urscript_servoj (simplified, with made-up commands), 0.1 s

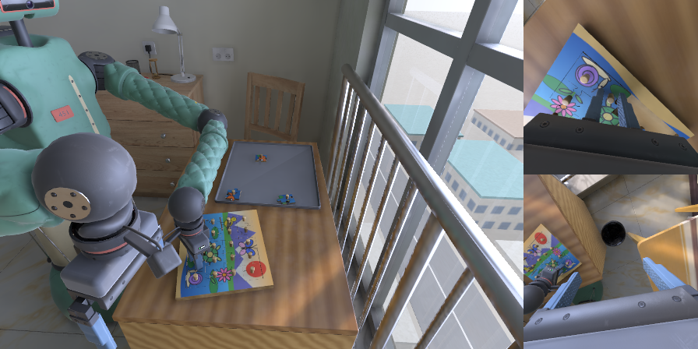R joints 107 63 -95 81 -84 101 -162, 828 -595 324, 0 0 -100, 0 -100 0, 110. L joints 75 -2 -83 77 -107 93 131, 741 -300 28, 0 0 -100, -81 59 0, 25. Torso joints 560. Base. Camera 1053 -779 702, -21 80 -56, 96 26 2
right: servoj([1.8713, 1.0934, -1.6549, 1.4071, -1.4715, 1.7674, -2.8243])
right: rq_move(0)
left: servoj([1.3069, -0.0360, -1.4486, 1.3472, -1.8618, 1.6289, 2.2944])
left: rq_move(196)
set_torso([0.560])
set_base([0.000, 0.000, 0.0000])

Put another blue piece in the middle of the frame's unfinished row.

left: servoj([1.3205, -0.0333, -1.4380, 1.3563, -1.8504, 1.6433, 2.2987])
set_base([0.000, 0.000, -0.0003])
